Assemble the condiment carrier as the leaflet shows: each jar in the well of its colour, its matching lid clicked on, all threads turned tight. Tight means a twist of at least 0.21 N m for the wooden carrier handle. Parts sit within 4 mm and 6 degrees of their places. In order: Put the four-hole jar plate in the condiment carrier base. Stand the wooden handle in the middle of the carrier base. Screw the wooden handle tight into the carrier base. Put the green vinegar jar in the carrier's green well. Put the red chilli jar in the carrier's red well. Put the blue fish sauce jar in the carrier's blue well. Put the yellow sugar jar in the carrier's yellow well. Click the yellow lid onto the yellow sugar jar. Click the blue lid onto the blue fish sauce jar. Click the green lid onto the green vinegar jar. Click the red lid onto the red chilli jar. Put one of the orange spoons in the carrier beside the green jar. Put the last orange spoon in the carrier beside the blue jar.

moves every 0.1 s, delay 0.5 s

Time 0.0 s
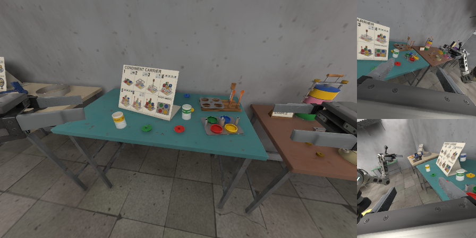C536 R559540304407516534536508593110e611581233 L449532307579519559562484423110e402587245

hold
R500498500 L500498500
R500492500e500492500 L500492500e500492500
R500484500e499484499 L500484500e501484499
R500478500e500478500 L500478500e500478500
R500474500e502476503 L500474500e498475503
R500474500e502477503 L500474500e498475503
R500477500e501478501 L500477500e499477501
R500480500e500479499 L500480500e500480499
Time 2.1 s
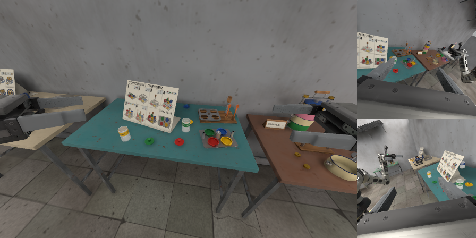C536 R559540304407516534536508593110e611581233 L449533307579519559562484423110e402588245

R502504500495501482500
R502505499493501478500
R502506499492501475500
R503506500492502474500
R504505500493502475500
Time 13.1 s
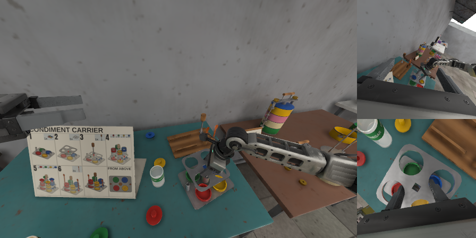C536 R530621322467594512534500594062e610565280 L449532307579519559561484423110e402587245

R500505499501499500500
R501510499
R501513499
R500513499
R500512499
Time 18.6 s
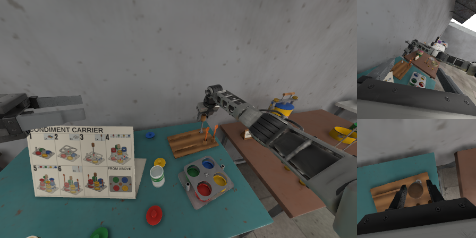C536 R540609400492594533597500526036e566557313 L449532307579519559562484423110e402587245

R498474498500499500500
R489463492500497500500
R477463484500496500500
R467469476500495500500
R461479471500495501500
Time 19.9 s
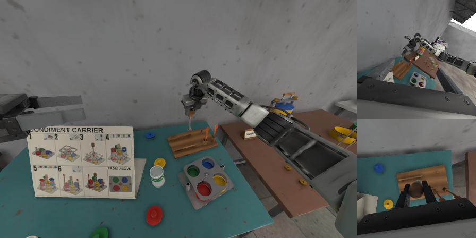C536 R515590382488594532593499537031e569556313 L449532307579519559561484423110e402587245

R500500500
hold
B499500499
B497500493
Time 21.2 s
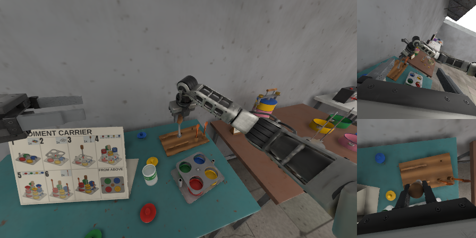C536 R502592373486594531591499542031e564560312 L449532307579519559561484423110e402588245

B477501440
B481501451
R499500500 L499500500 B486501463
R498500500 B492500477
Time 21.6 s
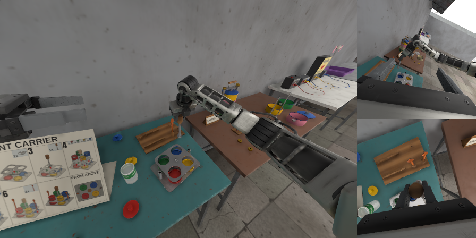C536 R503592373486594531591499542031e564560312 L450533307579519559561484423110e402588245

L498500500
R498500501
hold
hold
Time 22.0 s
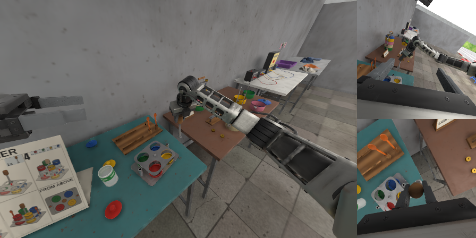C536 R503592373486594531591500542031e564560312 L450532307579519559561484423110e402588246

hold
hold
hold
R492496494500499500500 L499501500497497504500
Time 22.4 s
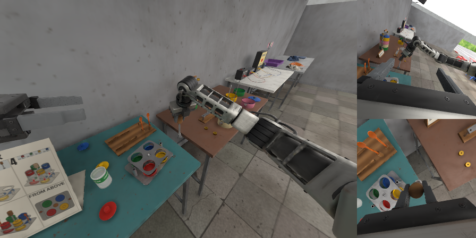C536 R502593373486594531591500542031e564560312 L449532307579519559562484423110e402588245

R483491488500498500500 L498502501494493508500
R473488482500496500500 L498504501491490512500
R467488477500495500500 L497505501489489515500
R463491475500495500500 L496505501488487517500
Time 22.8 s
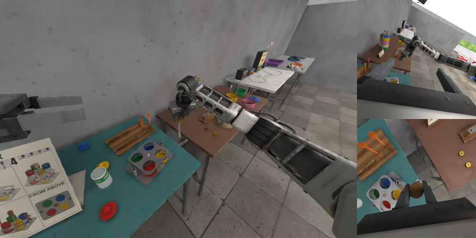C536 R502592373486594531591499542031e564560312 L449532307579519559562484423110e402587245

R461495474500495500500 L495505500487486517500
R460500473500495500500 L495504499488487516500e481453514
R461505473500495500500 L495503499489488515460e482451510
R464510475500495500500 L496502499491490512460e486458506
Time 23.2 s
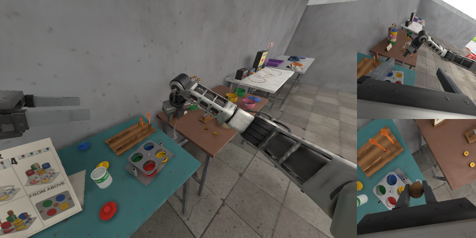C536 R494589367485594530589499545031e560559313 L449534307568536564572485432110e396582247

R468512478500496500500 L497501500494493508460e491470503
R476511483500497501500 L498501500497497504460
R483508488500497501500 L499500500499499501460
R491504494 L501500500500500500471
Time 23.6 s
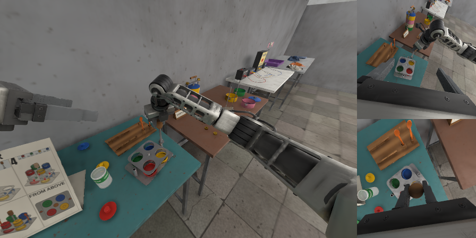C536 R477588356483594529585499552031e550559313 L447536307543561566586494449109e387563253

hold
hold
hold
hold
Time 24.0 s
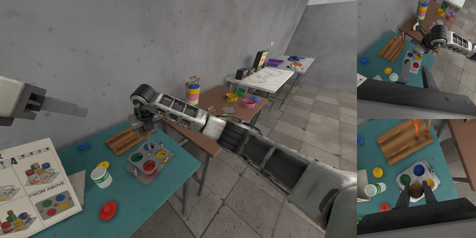C536 R464592347481594529582499557031e541561311 L446536307530570564590500457017e383550255

R500506500
R500512500
R500514500
R501512500
R500508500499500499500
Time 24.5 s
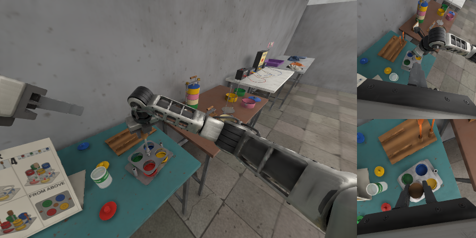C536 R463593347481594528582500558031e540561311 L446536307530570564590500457000e383550255

R500503500
hold
L499500500
L499502501
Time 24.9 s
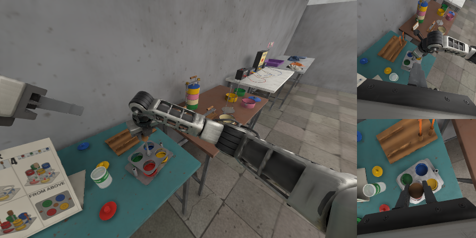C536 R463597347481594528582499558031e540563310 L446536307530570564590500457000e383550255

L499512505499500501500
L498524509497500501500
L497537513496500501500
L496546515496500502500
L498551513496500502500
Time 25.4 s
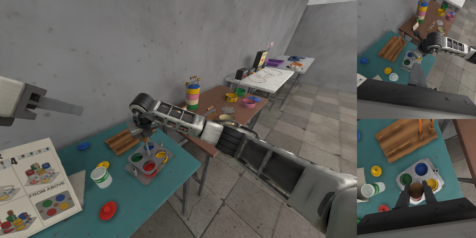C536 R463598347481594528582500557031e540564310 L446536307530570564590500457000e383550255

L500552511496500502500
L502553507495500502500
L504554504495500502500
L507553499496500502500
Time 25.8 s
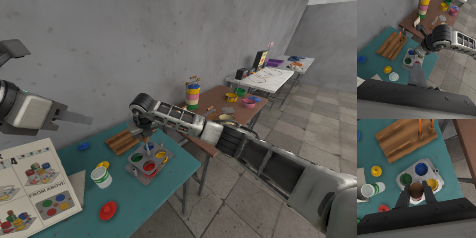C536 R463598347481594528582500557031e540564310 L445548312529574561590500457000e383555252

L509553495496500503500
L512552492495499503500
L514551492495499502500
L516550492495500502500
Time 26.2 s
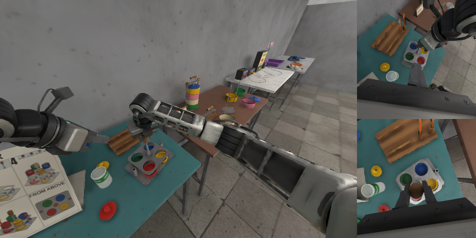C536 R463598347481594528582500557031e540564310 L445571316527578556590499457000e384564246

L517550492496500502500
L517548496496500502500
L516545501496500502500
L513535506497500501500
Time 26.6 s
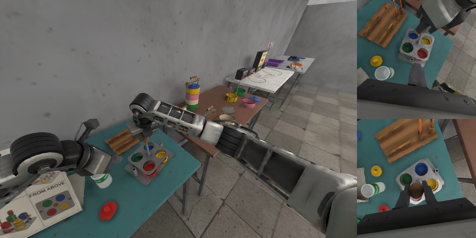C536 R463598347481594528582500557031e540564310 L450594314524583550591500458000e386573241

L509524507498500501500
L504511505
hold
L500500500
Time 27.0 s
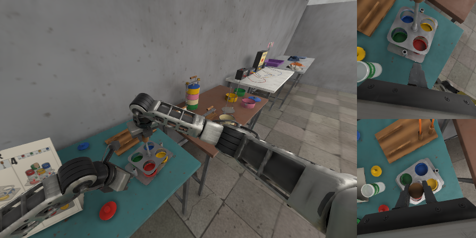C536 R463598347481594528582500557031e540564310 L457615311521587545591500458000e393582239

hold
hold
hold
R500502500500500500515 L502508506499500500500
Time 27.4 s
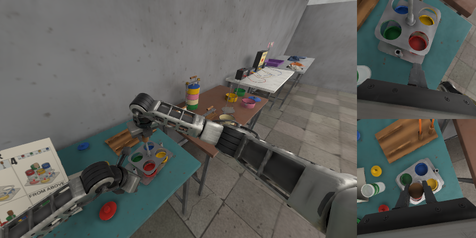C536 R463598347481594528582500557031e540564310 L460624313520588543591500457000e398586241

R500502500499499499500 L505516511
R500502499495494496500 L505521512
R500499499492486494500 L504521509500499500500
R500499498491476491500 L503520505
R501499498491467490500 L502518503
R501499498492463489500 L501514502
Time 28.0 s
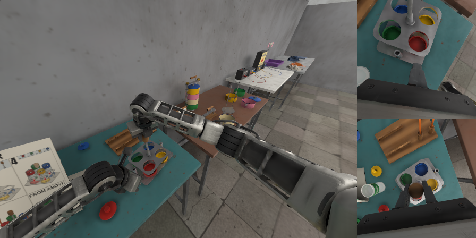C536 R463599347481594528582500557044e540564310 L461626315520589542591500458000e399587241

R502499499494462489500 L501510501
R502499499497462490500 L500506500
R502500500499462493500
R501501501500463496500e492496498
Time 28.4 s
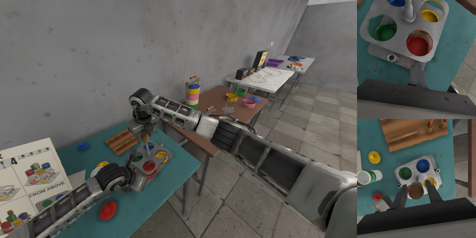C536 R463599346486598512564499577046e536560311 L463635318519589542591500458000e403589242

R500500501500463499500
R499500500500462500500
R500500501500462500500
R500501501499462500500
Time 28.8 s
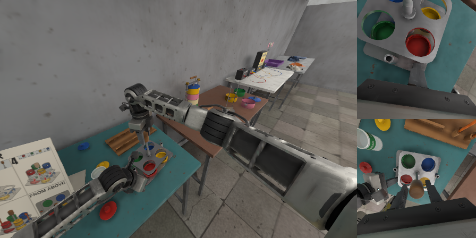C536 R464598346498600500513500599046e528551311 L463638319520588543591500458000e404590242

R500501501500462500500
R500500501500463500500
R500500501500465500500
R500500501500478500500
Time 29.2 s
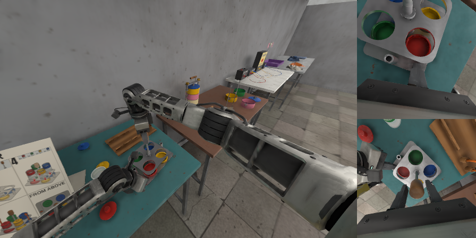C536 R464598346500600500458500591046e526550311 L463638319520588543591500458000e404590242

R500500501500492500500
hold
R500501500
hold
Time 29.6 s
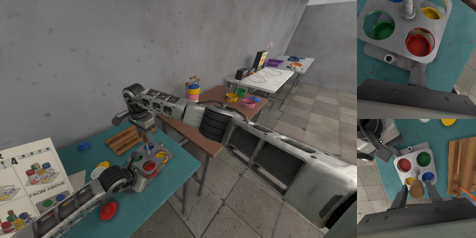C536 R464599346500600500417500555046e527548311 L463638319520588543591500458000e404590242

hold
hold
hold
R499501501
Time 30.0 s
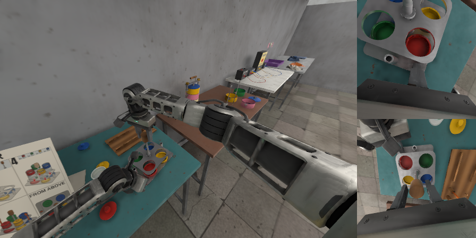C536 R464598346500600500410500544046e527548311 L463638319520588543591500458000e404590242

R499501502
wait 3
R500500500500500500476
hold
hold
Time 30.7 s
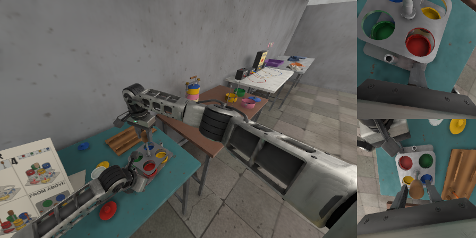C536 R464599346500600500410500544046e527548311 L463638319520588543591500458000e404590242

R500501501
R500501501499512500500
R500501501500533500500
R500501501500548500500e498507498
R500501501500553500500
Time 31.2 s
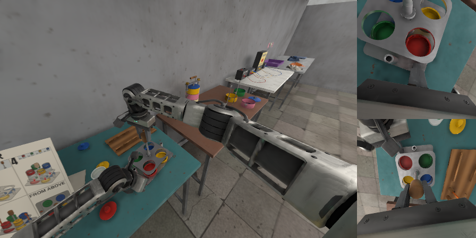C536 R464599346500600500410500544031e527548311 L463638319520588543591500458000e404590242

R500501501500554500500
R500501501500555500500
R500501501500555500500
R500501501500554500500
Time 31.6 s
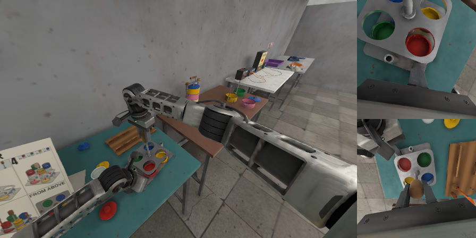C536 R464599346500600500422500562031e527548311 L463638319520588543591500458000e404590242

R500501502500554500500
R500501502500554500500
R500501502500554500500e496507497
R500501502500554500500
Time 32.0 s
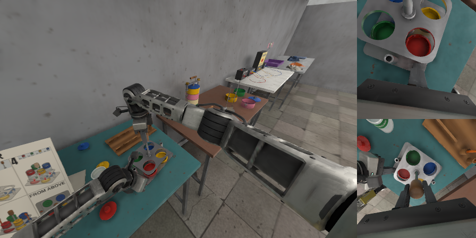C536 R464599346500600500490500600031e526550310 L463638319520588543591500458000e404590242

R500501502500555500500
R500501502500555499500
R500501502500554499500
R500501502500554500500
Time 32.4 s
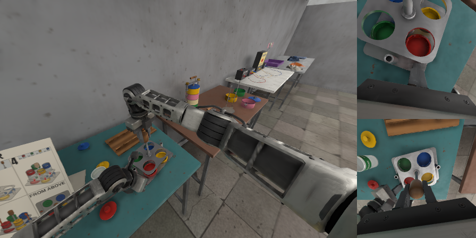C536 R464599346500600500565500576031e526552310 L463638319520588543591500458000e404590242

R500501502500555500500
R501501502500555499500
R501501502500554499500e499500499
R501501502500554499500e500497501
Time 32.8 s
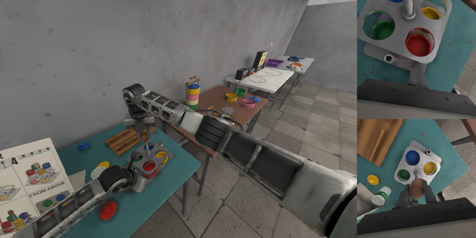C536 R464599346500600500600500506031e524554309 L463638319520588543591500458000e404590242

R501501502500554499500
R501501502500554500500
R501501502500543500500
R501501502500521499500
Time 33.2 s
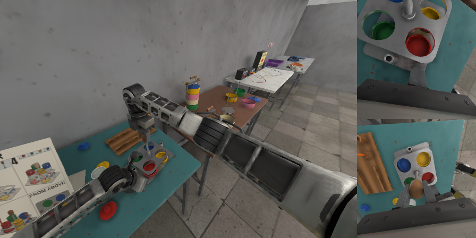C536 R464599346500600500574500432031e523556308 L463638319520588543591500458000e404590242

hold
R501501501500501500500
hold
hold
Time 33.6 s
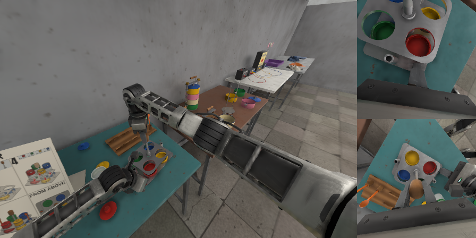C536 R464599346500600500503500400031e523556308 L463638319520588543591500458000e404590242

hold
R501501501500499500511
hold
R500501501
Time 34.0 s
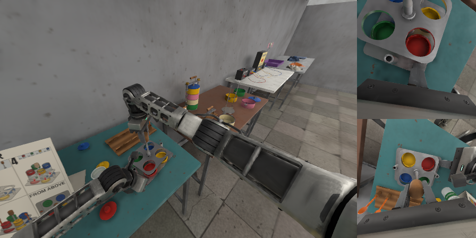C536 R464599346500600500484500401031e523557307 L463638319520588543591500458000e404590242

hold
R499500501499490500500
R500500501499473500500
R500500500500458500500
